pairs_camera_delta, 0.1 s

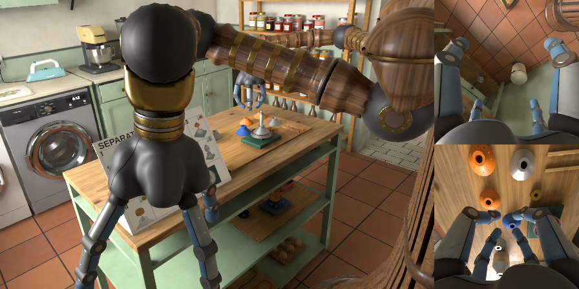R 160 -193 1587, 7 90 43, -14 44 -89, 44, tips 0 -31 179, 32 0 179, 0 32 179, -31 0 178. L -85 145 473, -9 89 44, 70 -26 67, 195, tips 0 110 179, 110 0 179, 0 -110 179, -110 0 179. Base. Camera 1491, -6 -89 -44

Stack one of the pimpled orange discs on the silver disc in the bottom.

R: position x=-8 y=+4 z=+50 rotation rx=+0.8 ry=-0.1 rz=+0.2 grip=-1 thumb thumb_x=+0 thumb_y=+0 thumb_z=+0 index index_x=+0 index_y=+0 index_z=+0 middle middle_x=+0 middle_y=+0 middle_z=+0 ring ring_x=+0 ring_y=+0 ring_z=+0 | L: position x=+0 y=+0 z=+0 rotation rx=+0.1 ry=+0.0 rz=+0.0 | base forward=+0 left=+0 turn_left=+0.0
